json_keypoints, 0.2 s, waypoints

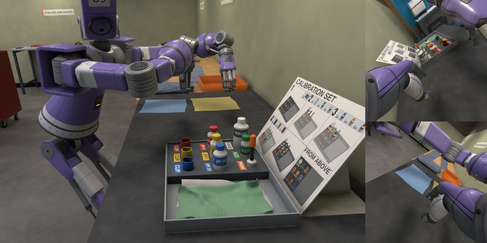R 403 131 177, 0 0 -100, -37 93 0, 51, tips 15 34 124, 21 100 126, 4 100 125, -13 100 121. L 571 225 177, 0 1 -100, -37 93 1, 51, tips 15 -34 124, 21 -100 125, 4 -100 125, -12 -100 122. Base. Camera 772 -1005 480, -30 89 -36, 95 30 -3
{"right": {"points": [402.4, 130.8, 297.4, 415.8, 98.0, 177.4, 389.7, 164.2, 177.5], "thumb": [15.3, 33.8, 123.9], "index": [21.0, 99.8, 125.8], "middle": [3.9, 100.1, 125.4], "ring": [-12.7, 100.2, 121.3]}, "left": {"points": [571.0, 224.3, 297.4, 557.8, 257.9, 177.6, 583.8, 192.0, 177.2], "thumb": [15.0, -34.0, 124.4], "index": [21.0, -100.0, 125.2], "middle": [4.4, -99.5, 125.3], "ring": [-12.2, -100.4, 121.8]}, "base": [0.0, 0.0, 0.000]}

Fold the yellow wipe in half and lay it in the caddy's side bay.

{"right": {"points": [402.5, 130.1, 296.8, 415.7, 97.8, 176.7, 389.8, 163.3, 176.9], "thumb": [15.4, 33.9, 123.9], "index": [20.9, 99.1, 125.8], "middle": [4.0, 100.4, 125.2]}, "left": {"points": [570.7, 222.1, 296.8, 557.8, 256.6, 177.3, 583.5, 191.1, 176.4], "thumb": [15.0, -34.1, 124.4], "index": [20.7, -100.1, 125.0], "middle": [4.5, -99.7, 125.3], "ring": [-12.1, -100.6, 121.7]}, "base": [-21.3, 66.4, 0.000]}
